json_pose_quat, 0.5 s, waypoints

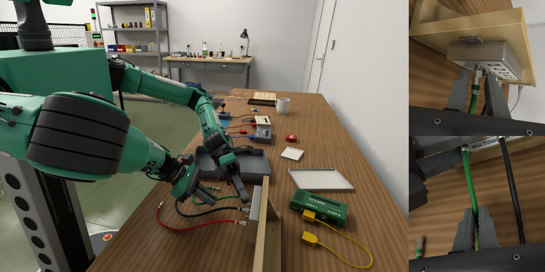R 559 7 51, 79 11 -61, 3 -99 -14, 6. L 653 9 82, 58 -70 -42, -1 -52 85, 21. Base. Camera 694 -524 511, -26 87 -41, 96 29 0
{"right": {"position": [0.559, 0.007, 0.051], "rotation": [0.069, -0.897, 0.018, -0.436], "gripper": 0.006}, "left": {"position": [0.653, 0.009, 0.082], "rotation": [0.467, 0.830, 0.145, 0.268], "gripper": 0.021}, "base": [0.000, 0.000, 0.000]}

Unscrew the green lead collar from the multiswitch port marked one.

{"right": {"position": [0.559, 0.006, 0.051], "rotation": [0.070, -0.896, 0.018, -0.437], "gripper": 0.003}, "left": {"position": [0.651, 0.007, 0.081], "rotation": [-0.034, 0.953, -0.011, 0.301]}}
